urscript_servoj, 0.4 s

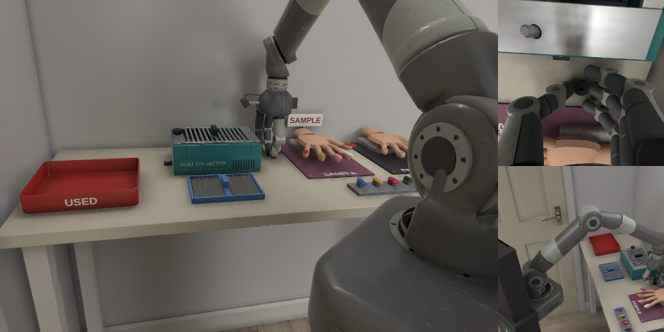R joints 32 45 -3 79 -15 66 -20, 597 -361 24, 0 1 -100, 82 -57 0, 21, tips 0 -22 176, 30 13 177, 0 22 179, -30 13 176. Torso joints 635. Base. Camera 31 415 347, 60 -71 -37, -75 -66 6
servoj([0.5579, 0.7799, -0.0554, 1.3838, -0.2603, 1.1534, -0.3414])
rq_move(219)
set_thumb([0.000, -0.022, 0.176])
set_index([0.030, 0.013, 0.177])
set_middle([0.000, 0.022, 0.179])
set_ring([-0.030, 0.013, 0.176])
set_torso([0.635])
set_base([0.000, 0.000, 0.0000])

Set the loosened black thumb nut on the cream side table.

servoj([0.5543, 0.7624, -0.0596, 1.3807, -0.2664, 1.1785, -0.3410])
rq_move(197)
set_thumb([0.000, -0.031, 0.176])
set_index([0.030, 0.026, 0.177])
set_middle([0.000, 0.030, 0.179])
set_ring([-0.030, 0.026, 0.177])
set_base([0.000, 0.000, -0.0001])
